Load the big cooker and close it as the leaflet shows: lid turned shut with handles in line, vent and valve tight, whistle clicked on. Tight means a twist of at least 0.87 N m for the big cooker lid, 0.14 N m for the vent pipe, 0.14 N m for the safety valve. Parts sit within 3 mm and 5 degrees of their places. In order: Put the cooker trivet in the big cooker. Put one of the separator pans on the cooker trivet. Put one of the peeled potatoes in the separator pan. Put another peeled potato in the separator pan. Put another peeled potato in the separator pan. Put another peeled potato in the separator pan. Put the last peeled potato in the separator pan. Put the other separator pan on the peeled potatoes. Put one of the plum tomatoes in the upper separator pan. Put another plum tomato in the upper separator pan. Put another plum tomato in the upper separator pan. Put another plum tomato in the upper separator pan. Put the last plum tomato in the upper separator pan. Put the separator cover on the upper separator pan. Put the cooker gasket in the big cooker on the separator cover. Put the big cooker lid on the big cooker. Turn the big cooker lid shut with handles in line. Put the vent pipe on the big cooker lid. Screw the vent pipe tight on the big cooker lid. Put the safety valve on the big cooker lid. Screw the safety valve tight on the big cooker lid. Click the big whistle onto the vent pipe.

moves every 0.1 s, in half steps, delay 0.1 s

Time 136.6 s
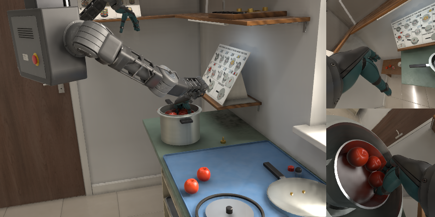C519 R521651661509595531415491553034t515512625i515578626m507544563r490543555e497581562 L453541712500600500426500433096t515512623i521394624m504394625r487393622e363546698

Rt500501500i500502500m500500501r500500501
Rm500499506r500499505
Rt500502500m500499507
R500498500m500500506r500499505
R500482500m500501504r500499505
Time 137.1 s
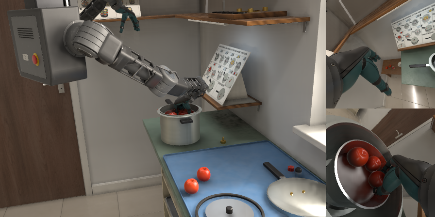C519 R521651661509595531415491553033t515513625i515579626m507543570r490542560e497581562 L454541711500600500426500433096t515512623i521394624m504394625r487393622e363546698

R498460497
R496440484r500499502e531494453
R494432469m500500501r500499501
R507442452500498500500m500500502r500500501
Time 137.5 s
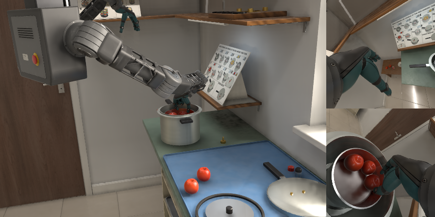C519 R520639657510595531416492553032t515514625i515579626m507544572r490540564e503580552 L454541712500600500426500433096t515512623i521394624m504394625r487393622e362546698

R524460441r500500502
R540474436
R546482435
R539488448
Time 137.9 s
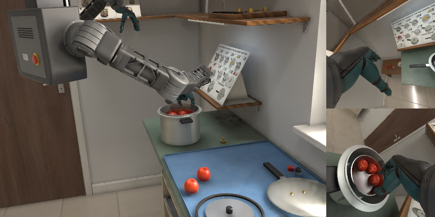C519 R527632644510595531415492552032t515514625i515579626m507544574r490540566e507580539 L454541711500600500426500433096t515512623i521394624m504394625r487393622e362546698

R529492463
R515496482
hold
hold
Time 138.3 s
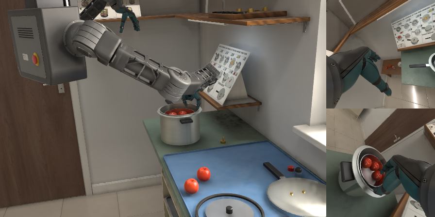C519 R531631639509595531415491552032t515514625i515579626m507544574r490540566e508579536 L453541712500600500426500433096t515512623i521394624m504394625r487393622e362546698

hold
R501498481500510500500t500496500i500505500
R501496461500522500500t500487500i500513500
R500494440499530503500t500488500e504498410
R499490436499536503500
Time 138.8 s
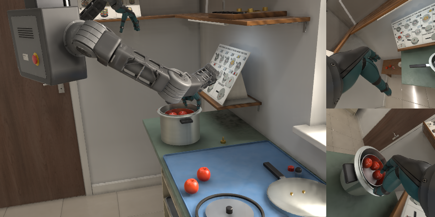C519 R531631635512595530419491559040t515509625i515585626m507544574r490540566e508580529 L454541712500600500426500433096t515512623i521394624m504394625r487393622e362546698

R498490432499538503500
R497492430502538503500
R499500429501540502500
R500506431499540503500
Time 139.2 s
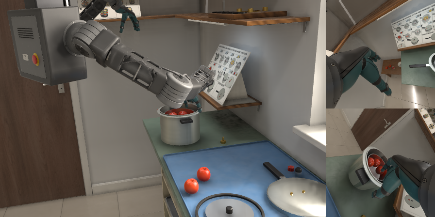C519 R531629620517595526439490578051t515501625i515592626m507544574r490540566e508577508 L453541712500600500426500433096t515512623i521394624m504394625r487393622e363546698

R499516434499538503500
R499522434501538502500
R499526434501538502500
R499528434499538503500
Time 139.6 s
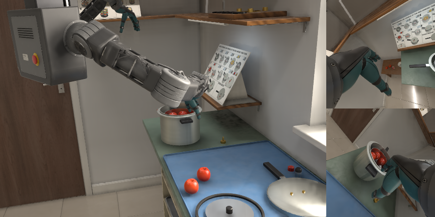C519 R531632606523595520465489593052t515501625i515592626m507544574r490540566e505570491 L454541712500600500426500433096t515512623i521394624m504394625r487393622e363546698

R500528436499538503500
R500526436499540503500
R500526436499540503500
R499528436501538502500
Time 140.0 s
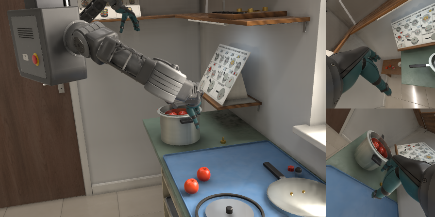C519 R532638589526596512497489599052t515501625i515592626m507544574r490540566e500561477 L454541711500600500426500433096t515512623i521394624m504394625r487393622e363546698

R499528436501538502500
R499526436499540503500
R501526437499540503500
R501528437501538502500
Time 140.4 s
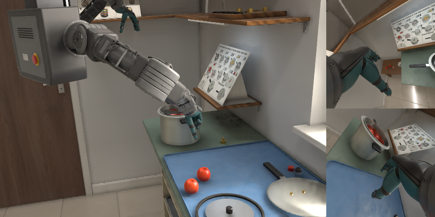C519 R531644575526596504525489596052t515501625i515592626m507544574r490540566e493560470 L453541711500600500426500433096t515512623i521394624m504394625r487393622e363546698

R500528436501538502500e450522469
R500528436499540503500
R500528436499540503500
R500526436498540501500
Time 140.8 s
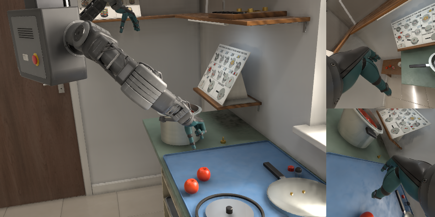C519 R532650561524597498552489585052t515501625i515592626m507544574r490540566e482565463 L453541711500600500426500433096t515512623i521394624m504394625r487393622e363546698

R499528434498540501500
R500528436499538503500
R503526436499538503500
R502524439498538501500
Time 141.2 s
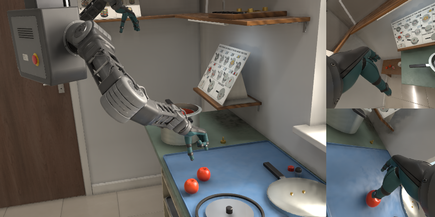C519 R532656546521597491575490566052t515501625i515592626m507544574r490540566e468572460 L453541712500600500426500433096t515512623i521394624m504394625r487393622e363546698

R499522450498530501500
R501516465500522500500e472512500
R503508480500512500500e488504500
hold
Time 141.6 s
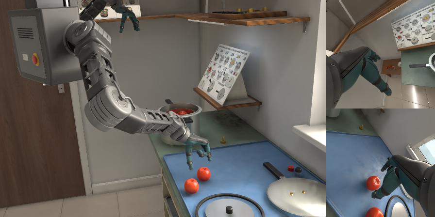C519 R532660536518598487587491549052t515501625i515592626m507544574r490540566e461575459 L453541711500600500426500433096t515512623i521394624m504394625r487393622e362546698

hold
hold
R509522504t500505500i500496500
R515542503t500511500i500490500
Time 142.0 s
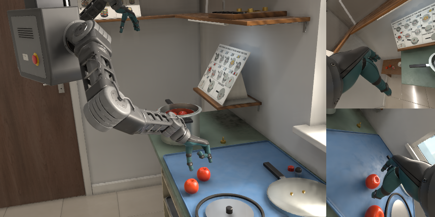C519 R532662536517598486587491549050t515502625i515591626m507544574r490540566e461576460 L454541711500600500426500433096t515512623i521394624m504394625r487393622e363546698

R514548501t500511500
R510542497t500511500i500491500
R505526497t500510500i500490500
Rt500504500i500489500
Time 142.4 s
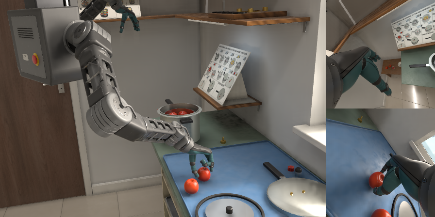C519 R535670536517598486587492549033t515514625i515580626m507544574r490540566e461581463 L453541711499600500426500433096t515512623i521394624m504394625r487393622e363546698

Rt500500499i500498499
Rt501505499i501495499m500500498r500500498
Rt501511498i501492498m500500497r500500497
Ri501491499m500500497r500500497
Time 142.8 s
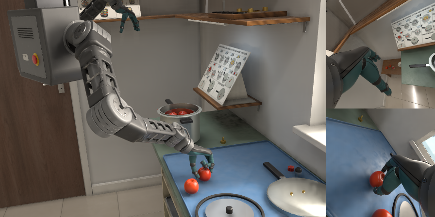C519 R535671536517598486587492549030t515515624i515577625m507544572r490540564e461582464 L454541711500600500426500433096t515512623i521394624m504394625r487393622e363546698

Rt501513499i501488499m500500497r500500497
Rm500500497r500500497
Ri501488498m500500497r500500497
Rm500500497r500500497
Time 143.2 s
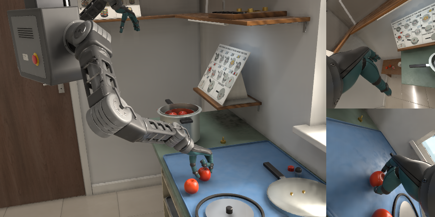C519 R535671536517598486587492549028t515517624i515576626m507544568r490540561e461582464 L454541711500600500426500433096t515512623i521394624m504394625r487393622e363546698

hold
Rm500500497r500501497
R500496500
R499474503m500500497
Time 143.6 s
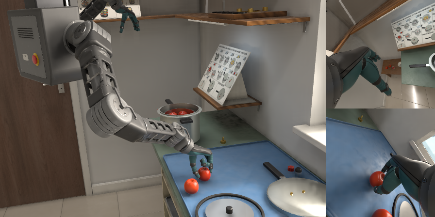C519 R535670536517598486587492549028t515517624i515575625m507544565r490541557e461582464 L453541712500600500426500433096t515512623i521394624m504394625r487393622e363546698

R499448507500498500500t500512498m500501498r500501499
R496436530500492500500e529466486
R492438560500484500500e543474499
R490444584500480500500e549490514
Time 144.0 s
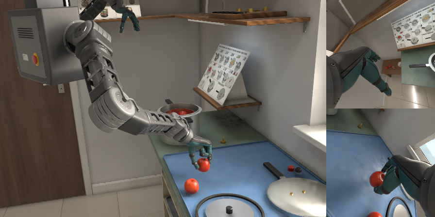C519 R534658543518597487584491554028t515517624i515576625m507545563r490542556e466576461 L453541711500600500426500433096t515512623i521394624m504394625r487393622e363546698

R489450594500478500500e552500523
R488454596500476500500
R488454596500474500500
R489454598500474500500
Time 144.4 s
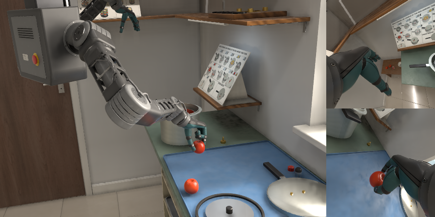C519 R532649561520597490574491566028t515517624i515576625m507545563r490542556e474576465 L454541711499600500426500433096t515512623i521394624m504394625r487393622e363546698

R489454598500476500500
R487454599500476500500
R487454599501474502500
R489454598501474502500
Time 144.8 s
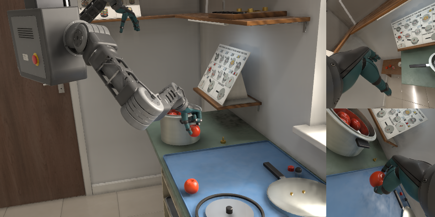C519 R529638585522597494559492580028t515517624i515576625m507545563r490542556e485583479 L453541711499600500426500433096t515512623i521394624m504394625r487393622e363546698

R489454598500476500500
R487456599500476500500
R489456598501476502500
R489456598503476501500
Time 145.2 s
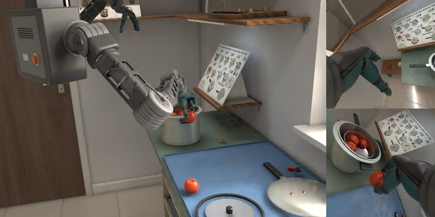C519 R526630604523597497545492589028t515517624i515576625m507545563r490542556e490588491 L453541712499600500426500433096t515512623i521394624m504394625r487393622e363546698

R487460599502474499500
R488476601500474500500
R489492603500476500500
R489510603501476502500
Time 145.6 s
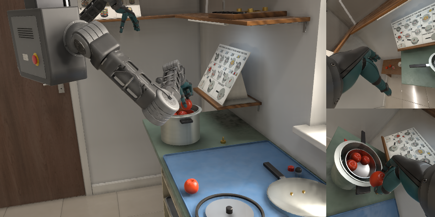C519 R524623629523597502526492596028t515517624i515576625m507545563r490542556e497593515 L454541711499600500426500433096t515512623i521394624m504394625r487393622e363546698

R489526598503476501500
R497544580502480499500
R506556559502486499500
R512556533
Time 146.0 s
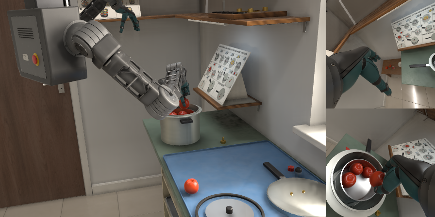C519 R523630645522597505512492599028t515517624i515576625m507545563r490542556e497594528 L453541712499600500426500433096t515512623i521394624m504394625r487393622e363546698

R514548513500498500500
R511528499500498500500
R503510498
hold
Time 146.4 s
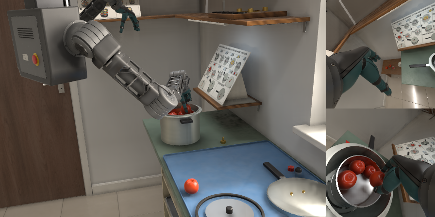C519 R525638648522597506509492599028t515517624i515576625m507545563r490542556e495594533 L454541711500600500426500433096t515512623i521394624m504394625r487393622e363546698

R500500500
R502502499
R509516495
R514534492
